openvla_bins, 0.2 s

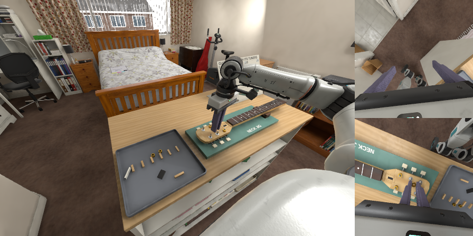R 171 43 552, 0 78 62, -76 40 -51, 15. L -470 178 206, 0 79 62, 17 -61 77, 128. Base. Camera 469, 0 -78 -62

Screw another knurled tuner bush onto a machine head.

131 127 129 128 126 126 0 128 128 128 128 128 128 255 128 128 128
